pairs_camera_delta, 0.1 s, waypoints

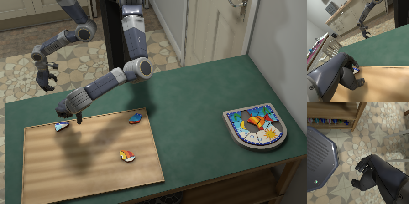R -561 -102 2061, 28 19 94, -40 92 -7, 32, tips 15 23 124, 21 70 125, 4 70 125, -12 70 122, -28 73 109. L -310 62 1445, 3 66 75, 70 52 -49, 23, tips 15 -20 124, 16 -74 125, 7 -43 74, -10 -40 66, -21 -39 60. Base. Camera 1984, -2 -68 -74

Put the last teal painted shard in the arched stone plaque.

R: position x=+0 y=+0 z=+0 rotation rx=-0.2 ry=+0.0 rz=+0.1 grip=-1 thumb thumb_x=+0 thumb_y=+0 thumb_z=+0 index index_x=+0 index_y=+0 index_z=+0 middle middle_x=+0 middle_y=+0 middle_z=+0 ring ring_x=+0 ring_y=+0 ring_z=+0 little little_x=+0 little_y=+0 little_z=+0 | L: position x=-54 y=+5 z=+2 rotation rx=-0.3 ry=+8.9 rz=+10.9 thumb thumb_x=+0 thumb_y=-1 thumb_z=+0 middle middle_x=+0 middle_y=+0 middle_z=+0 ring ring_x=+0 ring_y=+0 ring_z=-1 little little_x=+0 little_y=+0 little_z=+0 | base forward=+1 left=-1 turn_left=+0.0
